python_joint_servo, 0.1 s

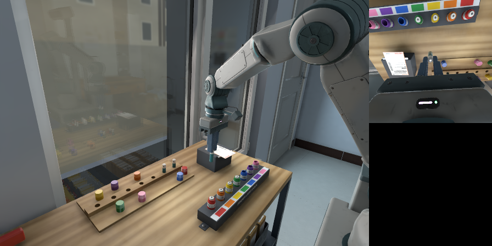R joints 55 32 -51 102 29 60 -27, 38 -493 158, 1 -1 -100, 100 0 1, 13. Torso joints 466. Base. Camera 610 -119 485, -70 -63 -33, -67 74 2
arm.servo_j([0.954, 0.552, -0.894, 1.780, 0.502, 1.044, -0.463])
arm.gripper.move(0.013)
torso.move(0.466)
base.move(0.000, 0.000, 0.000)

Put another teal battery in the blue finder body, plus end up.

arm.servo_j([0.958, 0.457, -0.938, 1.923, 0.447, 0.980, -0.531])
arm.gripper.move(0.008)
